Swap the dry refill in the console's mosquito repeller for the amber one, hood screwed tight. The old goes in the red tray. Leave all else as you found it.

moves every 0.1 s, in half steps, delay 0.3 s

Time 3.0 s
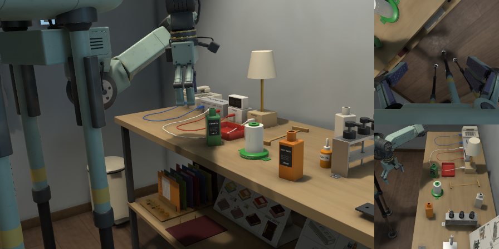C515 R502548494505600503486504401120e492505580

hold
R508504509500506500500
R520508523500512500500
R537516541501522503500
R550520554501530504500
R560524563501536504500e475538545
R560524563499536502500e465522544
R561524565500538500500e458508541
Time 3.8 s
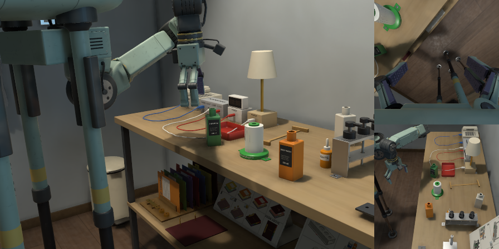C515 R507550500505600503475504403120e491509583

R560524563500538500500e466512533
R561524565501538503500e466502527
R559524565501538503500e476512524
R561522565500538500500e475504519
R560524563500536500500e480506517
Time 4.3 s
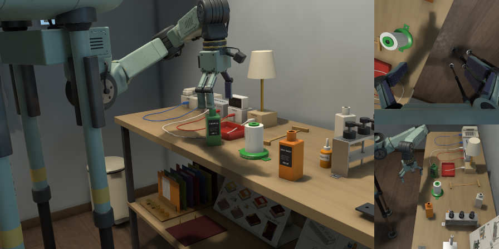C515 R521556514503600502448503415120e484516593

R561524565500536500500e488514513
R561524565499538502500e494522511
R560524563499538502500e494504505
R558522562500536500500e495498503
R552520554500532500500e501510503
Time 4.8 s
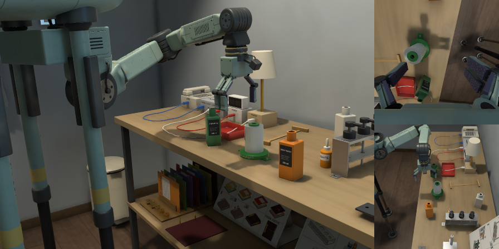C515 R538562532501600501421501439120e479519598

R539516544500524500500
R524510524500514500500
R510502509501506498500
R502500501
hold
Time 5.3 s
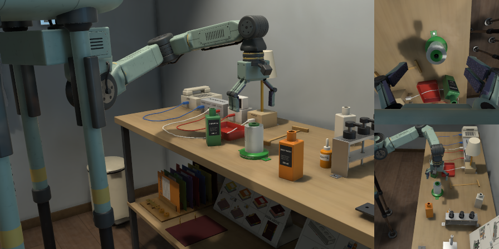C515 R550568546499600500407499462120e479522599

R500500500500500500460
R499512496500506500500
R497530491500516500500
R495548490500526500500
R496556492500532500500
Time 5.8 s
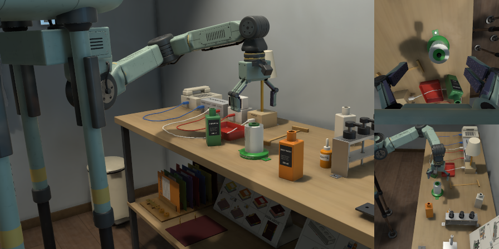C515 R551568547500600500407500464117e479522599

R497558495500536500500
R499556497500536500500
R499546497500530500500
R500534500500518500460
R500524500500508500460
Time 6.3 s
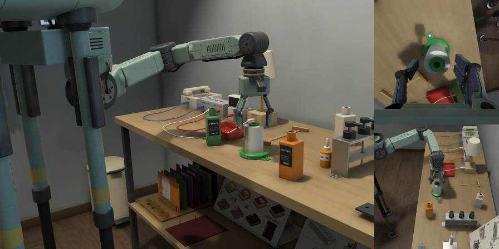C515 R550581545500600500401500489080e480529600

R500516500500502500460
R500508500500502500460
R500502500500500500460
R500500500500500500460
R500500500500500500490
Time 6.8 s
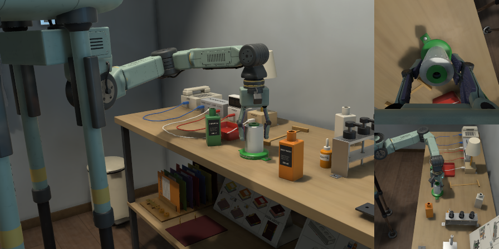C515 R550588545500600500400500501060e480534601

R500500500500500500490
R500500500500484500490
R500500500500456500500
R500500500500424500500
R500500500500400500500
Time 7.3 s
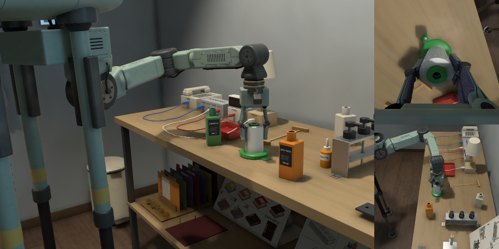C515 R550588545500600500400500501056e480534601

R500500500501388498500e498490499
R500500500501386498500
R500500500501386498500
R500500500501386498500
R502500501503386499500
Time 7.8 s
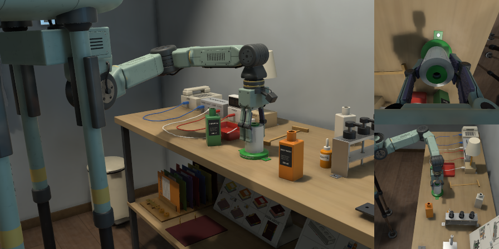C515 R550588545500600500427500432056e480531601

R502500501502386501500
R502500501502386501500
R502500501503386499500
R501500503503386499500e499482496
R501500503502384501500
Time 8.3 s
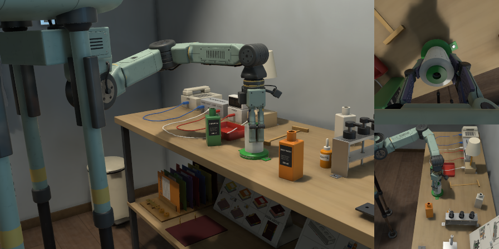C515 R550588545500600499519499402056e479527600

R501500503502386501500
R501500503502386501500
R501500503502386501500
R499500502502384501500
R499500502502402501500
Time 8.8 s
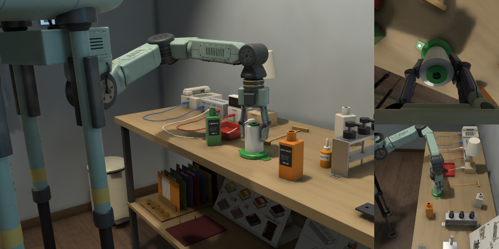C515 R550588544500600499593499464056e478522600

R499500502502428501512
R499500502501458503500
R499500502501480503500
R500500500500510500500
R500500500500544500500e502518507
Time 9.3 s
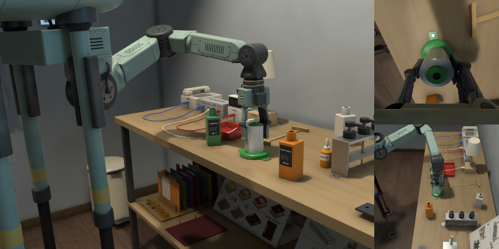C515 R550588545501600500590500544059e477515598

R500500500500576500500
R500500500500600500500
R500500500500614500500
R500500500500616500500
R501500498500616500500
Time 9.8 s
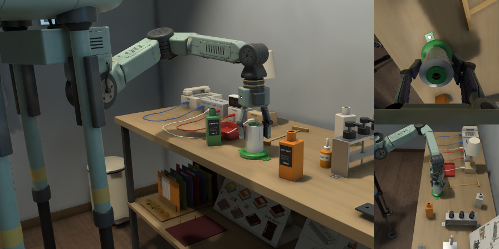C515 R550587545500600500599500513068e478517598

R500500500500618500500
R500500500500618500500
R500500500500618500500
R500502500500618500500
R500502500500618500500e503530505
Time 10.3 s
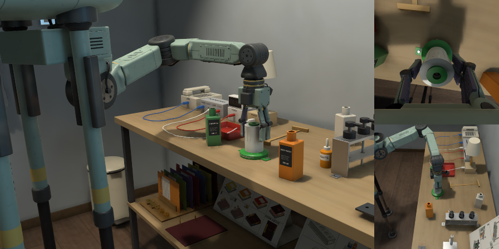C515 R550587545500600500562500422068e478523600

R500500500500618500500
R500500500500618500500
R501500498500618500500
R500500500500618500500
R500500500500618500500
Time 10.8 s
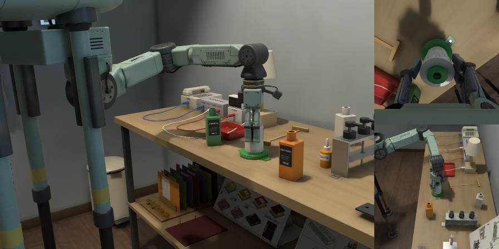C515 R550588545500600500464500407068e479529601

R500500500500616500500
R500500500500616500500
R500500500500618500500
R500500500500618500500
R500500500500618500500
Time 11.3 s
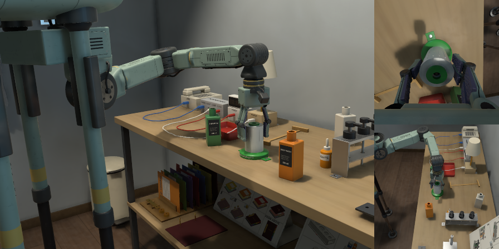C515 R550587545500600500401500484068e480533601

R500500500500600500500
R500500500500574500460
R500500500500544500460e505510497
R500500500502520501460
R500500500500490500460
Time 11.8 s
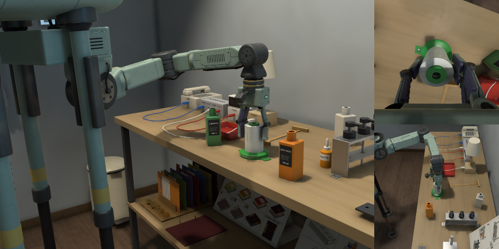C515 R550587545500600500426500567068e480536601

R500500500500458500460
R500500500500424500490
R500500500500398500490
R499500502500386500490
R499500502500384500500
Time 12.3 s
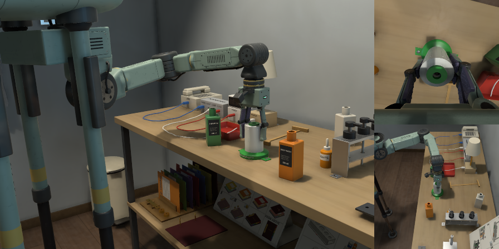C515 R550587545500600500427500568056e480537601

R500500500500384500500e501492498
R500500500500382500500
R500500500500382500500
R500500500500380500500
R500500500500382500500
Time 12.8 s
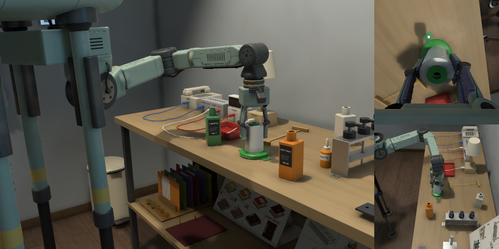C515 R550587545500600500403500476056e480533601

R500500500500380500500
R500500500500382500500
R500500500500384500500e499484497
R500500500500382500500
R500500500500384500500
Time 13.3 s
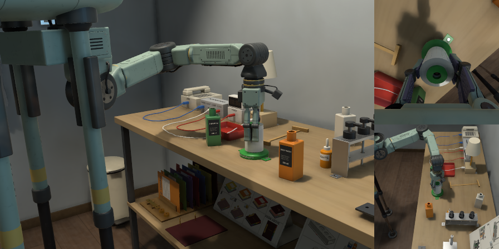C515 R550587545500600500473500404056e479529601

R500500500500382500500
R500500500502382501500
R502500501502380501500e500478494
R502500501502384501500
R502500501502382501500
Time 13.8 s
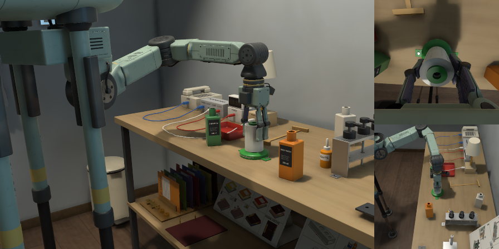C515 R550587545500600500561500420056e478524600

R501500503502384501500
R501500503502398501500
R501500503502428501500
R499500502500456500500
hold
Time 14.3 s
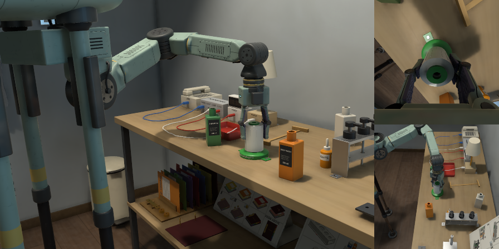C515 R550587544500600500598500522056e478517598

hold
R501502503502500501512
hold
hold
R500500500500524500500e501512504
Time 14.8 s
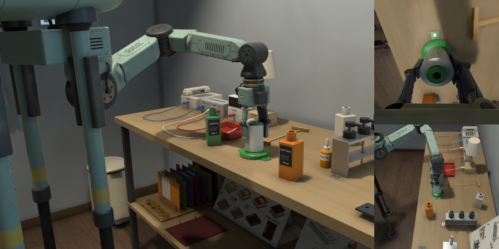C515 R550587544500600499588500547056e477514597

R498498499500552500500
R500500500500580500500
R500500500500598500500
R501500498499608502500
R500500500500610500500
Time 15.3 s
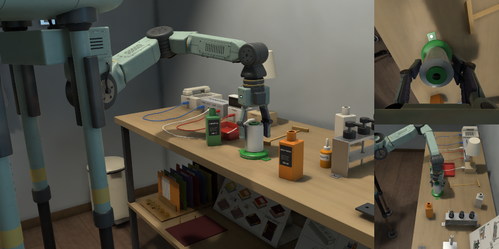C515 R550587545500600500597500526068e477516598

R500500500500610500500
R500500500500610500500
R501500498500608500500e505530506
R500500500500608500500
R499502502500608500500
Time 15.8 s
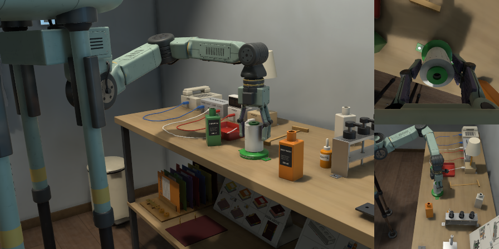C515 R550587545500600500577500437068e478522600

R500500500500610500500
R500500500500608500500
R500500500500608500500
R500500500500608500500
R501500498500608500500
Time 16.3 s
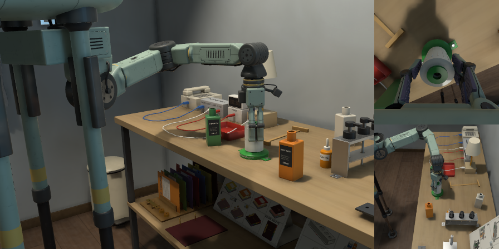C515 R550587545500600500492500400068e479528601

R501500498500608500500
R500500500500608500500
R499500502500610500500
R500500500500610500500
R500500500500608500500
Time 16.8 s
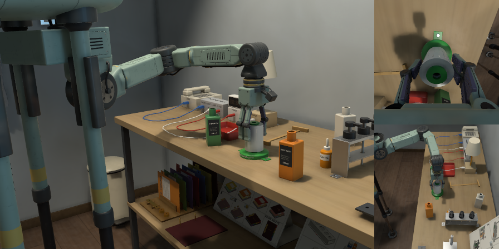C515 R550587545500600500414500449068e480532601

R500500500500608500500e504518499
R500500500500608500500
R500502500500610500500
R500500500500608500500
R500500500500604500500
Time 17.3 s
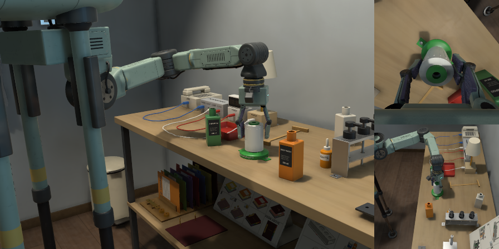C515 R550587545500600500409500542068e480535601

R500500500500584500500
R500500500502556501460
R500500500502532501460
R500500500500510500460
R500502500500476500460
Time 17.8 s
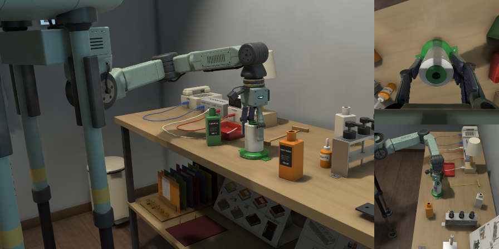C515 R550587545500600500466500594068e480538601

R500502500500444500490
R500500500500414500490
R499500502500394500490e497496501
R499500502500382500500
R500500500500380500500
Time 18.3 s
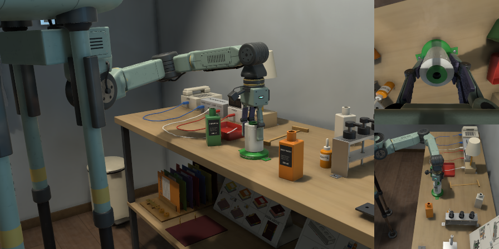C515 R550587545500600500456500590056e481537601

R500500500500380500500
R500500500500384500500
R500500500500384500500
R500500500500382500500e498488499
R500500500500382500500
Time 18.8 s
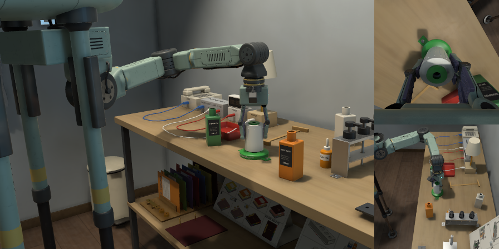C515 R550587545500600500400500510056e480534601

R500500500500382500500
R500500500500382500500
R500502500502382501500e496486501
R500502500502382501500
R500500500502382501500
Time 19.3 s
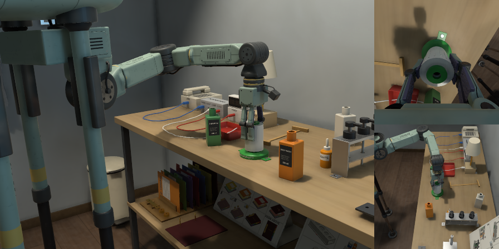C515 R550586545500600500442500419056e479531601

R500502500503384499500
R500502500503380499500
R500502500502380501500
R500500500502380501500
R499502502502384501500e500480494
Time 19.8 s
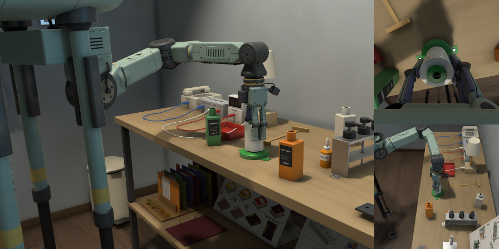C515 R550586545500600499540500408056e479526600

R499500502502382501500
R501500503502384501500
R499500502502386501500
R500496500502410501500
R500494500500440500500
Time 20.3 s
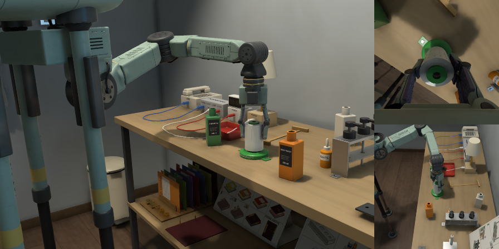C515 R550586544500600500599500488056e478520599

R500494500500472500500
R499498502500490500500
hold
hold
R500480500500510500500
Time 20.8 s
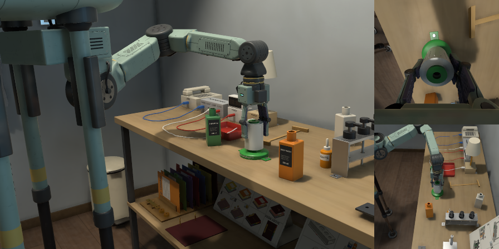C515 R550585545500600500590500544056e477514598

R500458500502518501500
R500434500502528501500
R503422499500534500500e497486495
R504416499500536500500e504508501
R510428501499536502500e515518498
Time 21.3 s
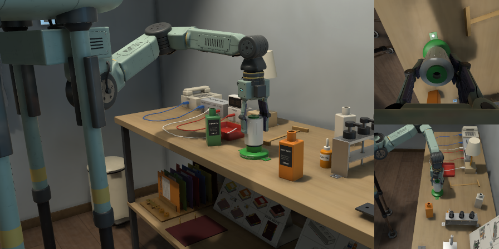C515 R550580545500600500593500537056e477513597

R531452508499536502500
R553478512499538502500
R569502515500536500500
R577514516501538498500
R570524516501536498500e541512471
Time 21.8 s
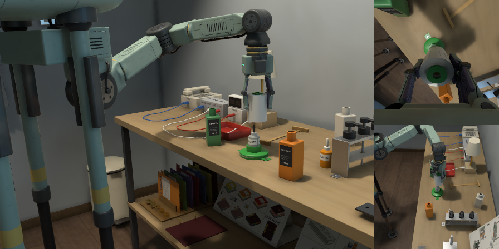C515 R554563546500600500600500505056e479513596

R558534514501536498500
R546546512501538498500
R534558506501538498500
R522570505501536498500
R511574504501534498500
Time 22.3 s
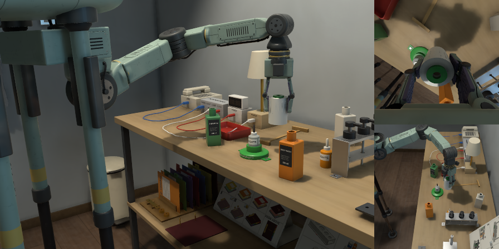C515 R571568550499600499596501473056e490517589

R504574501501534498500
R500566500501530498500
R500550500501522498500
R500534500500514500500
hold
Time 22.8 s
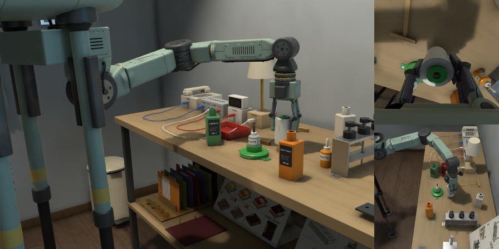C515 R575586550500600500583500444056e493527589

R500504500
hold
hold
R500502500500500500518
hold
hold
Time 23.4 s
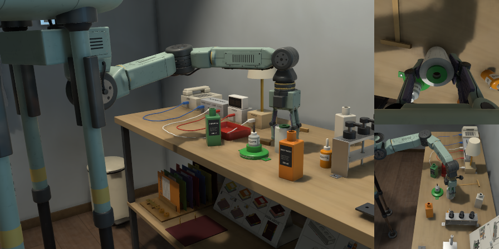C515 R575592550500600500578500437056e493531590

hold
hold
hold
R500488500501504496500
R500466500506510487500
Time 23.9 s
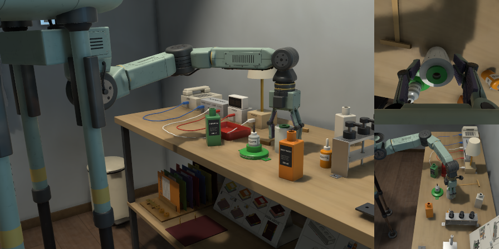C515 R575592550500600500578500437074e493531590

R500444500509516480500
R498432499512520474500
R486438498515522471500
R467452492515522471500
R450472486517522472485
R436484482517522472500
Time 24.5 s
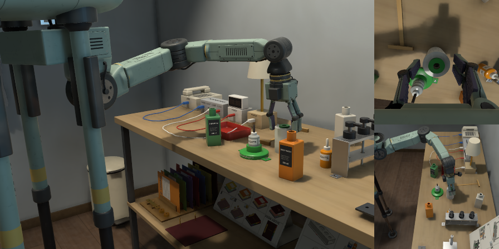C515 R575583550512599505571495429074e489525592

R428492482519522474500e437482533
R426492481520520475500
R426494481522520476500
R425494479522520476500e454500521
R431492480522518477500e466518521
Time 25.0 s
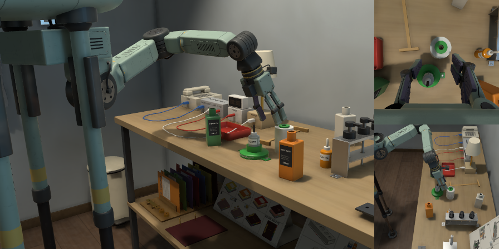C515 R561575547540591515553491416063e473517601

R444494485518514483500e477512514
R461496490514510488500
R480498496
hold
hold
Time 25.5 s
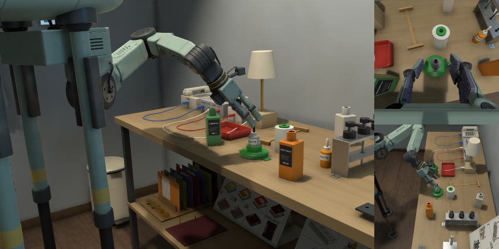C515 R544573542560576523538498407059e462516606

hold
R506514502
R513530504
R521548507
R525556508
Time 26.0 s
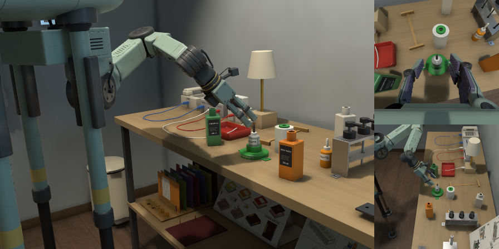C515 R541572541563574524536500407059e461516606

R523556507
R518548508
R513532506
R510520503500500500460
R506510502500500500460
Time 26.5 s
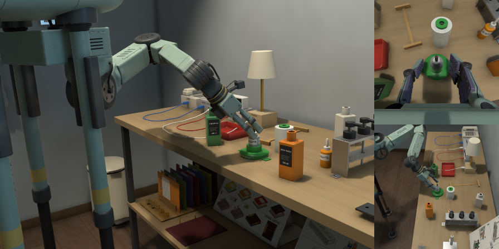C515 R546584543562574524536500407059e466522606

R504508501500500500460
R502504501500500500460
R500502500500500500460
R500500500500500500460
hold
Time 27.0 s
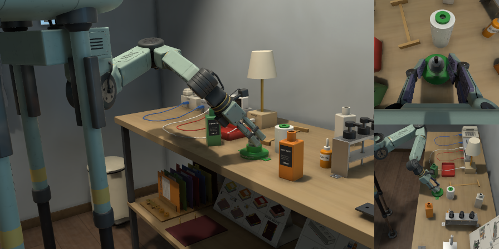C515 R549589544562574524536500407048e467525606

hold
hold
R500478500
R499454502
R495430517e463458505
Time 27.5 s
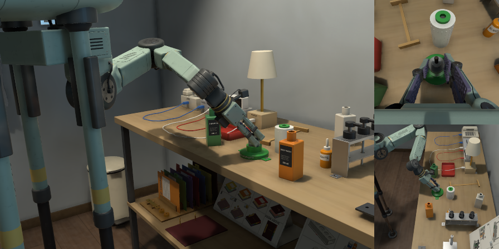C515 R549589544562574524536500407033e467525606

R491422537500498500500
R483430566500496500500
R476450591
R473468607500494500500
R471478612
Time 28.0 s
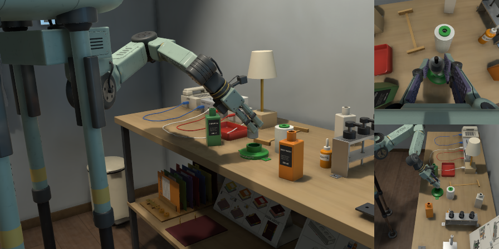C515 R548577547562574524536500407033e461518607

R472490609500494500500
R471496612500494500500
R471502612500494500500
R471508612501494498500
R472516611501494498500e420524494
